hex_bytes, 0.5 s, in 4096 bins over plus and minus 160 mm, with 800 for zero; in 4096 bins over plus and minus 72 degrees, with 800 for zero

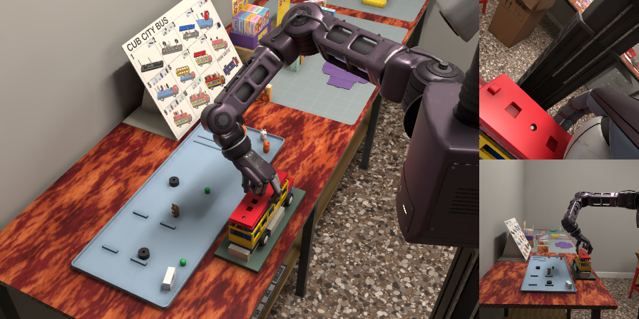R 49 863 872, -1 100 -4, 89 -1 -46, 49, tips 13 8 104, 20 69 105, 6 69 105, -8 35 47, -18 35 43. Base. Camera 987, 0 66 75, 100 0 0

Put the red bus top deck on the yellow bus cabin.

8007FF84480080080095780080080080D80D8088008008007F58177F8800800800800800800
